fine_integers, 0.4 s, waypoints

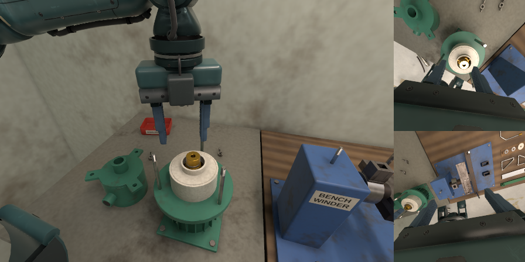R 422 -202 381, 0 0 -100, 0 -100 0, 110. L 332 142 243, 1 0 -100, 47 -88 0, 59. Base. Head 21 34. Camera 112 31 419, 77 30 -57, 36 -93 0
42239,-20161,38147,-31408,9,-2,11000,33197,14210,24343,30466,7531,115,5909,0,0,0,3692,6009

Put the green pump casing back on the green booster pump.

42249,-20109,38147,-31415,11,3,11000,33191,26363,20418,30459,7531,88,5562,10,17,1,3694,6005
